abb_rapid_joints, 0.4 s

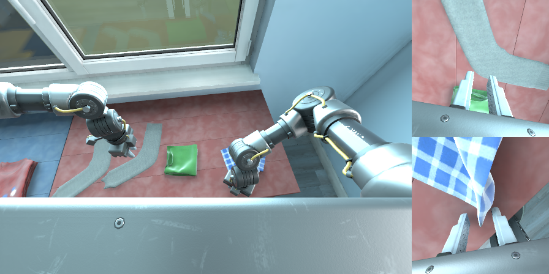R joints 65 11 -127 114 -61 -39 42, 269 -127 804, 0 -1 -100, -51 -86 1, 36. L joints 77 47 -107 119 -71 -20 70, 391 300 923, 0 0 -100, 100 -1 0, 22. Torso joints 873. Base. Head 0 61. Camera 115 0 1550, 48 0 -88, 0 -100 0
T_ROB_R: MoveAbsJ [64.6,10.6,-126.6,113.9,-61.1,-38.8,42.4], vmax, fine, tool0;
T_ROB_R: g_MoveTo 35.6;
T_ROB_L: MoveAbsJ [77.1,46.7,-107.2,119.5,-70.7,-20.4,70.3], vmax, fine, tool0;
T_ROB_L: g_MoveTo 22.3;
Set_torso [872.9];
Set_base [0.0,0.0,0.0];
Set_head [0.0,61.3];

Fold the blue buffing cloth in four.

T_ROB_R: MoveAbsJ [72.0,9.1,-123.9,125.3,-69.5,-35.2,56.1], vmax, fine, tool0;
T_ROB_L: MoveAbsJ [77.1,46.1,-107.1,119.5,-70.8,-20.5,70.9], vmax, fine, tool0;
